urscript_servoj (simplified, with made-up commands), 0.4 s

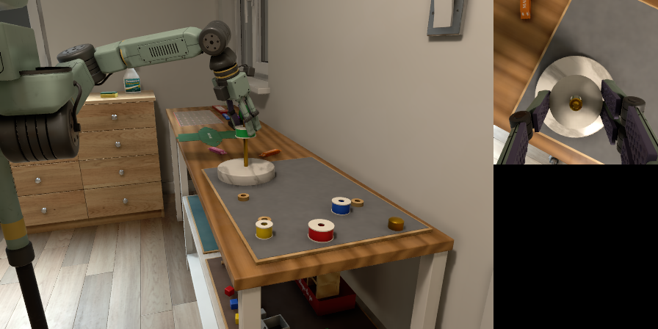R joints -87 103 74 115 89 86 -55, 678 229 159, 34 16 -93, 42 -91 0, 56. Torso joints 583. Base. Camera 382 -722 369, 29 91 -31, 95 -31 -2
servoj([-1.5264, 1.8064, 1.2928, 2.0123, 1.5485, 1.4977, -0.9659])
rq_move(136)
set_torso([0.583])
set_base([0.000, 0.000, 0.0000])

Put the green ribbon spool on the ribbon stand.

servoj([-1.5350, 1.7304, 1.4208, 2.0781, 1.6774, 1.4165, -1.0113])
rq_move(140)
set_base([0.000, 0.000, -0.0001])
